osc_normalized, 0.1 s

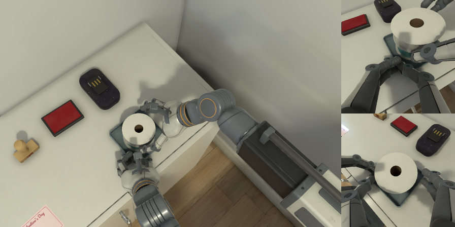R 685 -87 66, 45 43 -78, 70 -72 1, 101, tips 0 -60 146, 12 58 147, -12 58 147. L 656 -11 23, 66 -27 -71, -48 -87 -12, 0, tips 0 7 145, 12 -2 146, -12 -6 147. Camera 463 124 905, 23 -32 -92, -67 -74 9

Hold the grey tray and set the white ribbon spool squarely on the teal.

[-0.035, -0.038, 0.000, -0.002, -0.030, -0.054, -0.46, 0.000, 0.019, 0.000, 0.000, -0.032, 0.000, 0.000, -0.032, 0.000, 0.000, 0.000, 0.000, 0.000, 0.000, 0.000, 1.00, 0.000, 0.000, 0.000, 0.000, 0.000, 0.000, 0.000, 0.000, 0.000]
